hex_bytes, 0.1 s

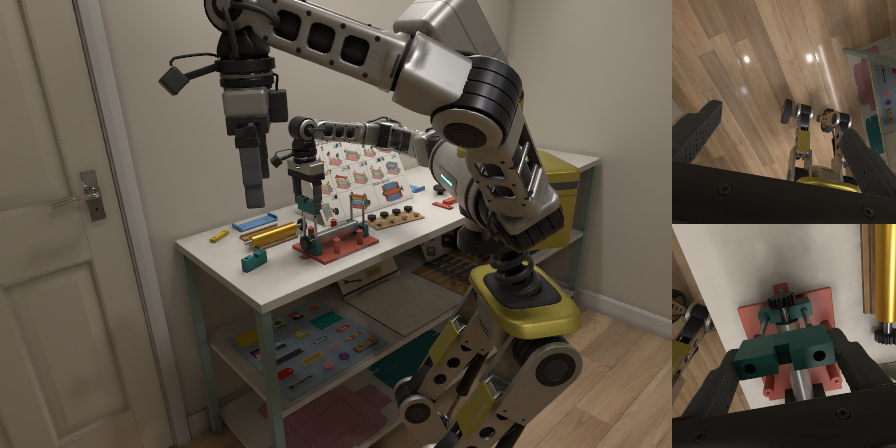R -100 455 1281, 0 100 0, -64 0 77, 79. L -108 180 591, 0 100 0, -8 0 100, 110. Base. Camera 622, -2 38 93, 100 5 0

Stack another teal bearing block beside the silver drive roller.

80180B81E800800800650800800800800800800000800800800
